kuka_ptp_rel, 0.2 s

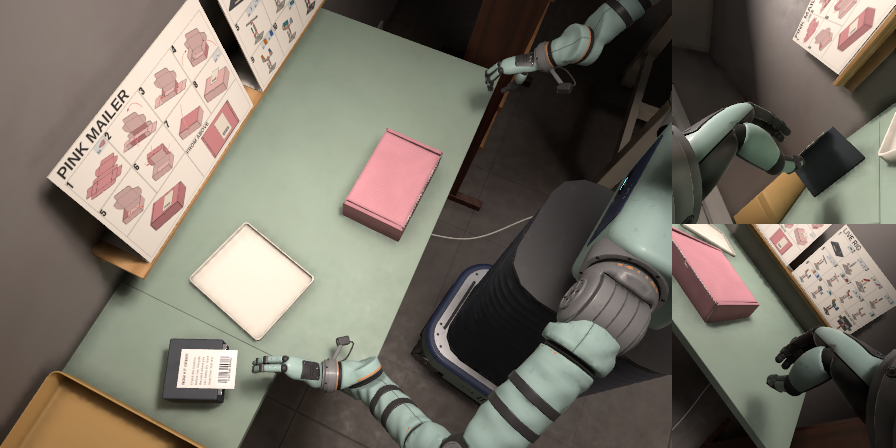R joints 97 89 -125 136 16 -36 104, 401 -246 152, 16 8 -98, 89 41 17, 19, tips 13 24 104, 18 55 105, 4 55 105. L joints 9 73 -49 90 -31 -82 164, 451 581 92, 73 49 -48, -40 -27 -87, 33, tips 13 -17 105, 18 -62 105, 3 -62 105. Torso joints 302. Base. Camera 248 636 1178, 23 -33 -92, -81 -59 1

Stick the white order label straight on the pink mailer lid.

R: PTP_REL {A1 -0.09, A2 -0.03, A3 0.03, A4 -0.01, A5 -0.08, A6 -0.03, A7 0.07}
R: GRIP(19.5)
L: PTP_REL {A1 1.33, A2 -3.50, A3 1.20, A4 -5.59, A5 -3.07, A6 2.81, A7 -0.38}
L: GRIP(33.2)
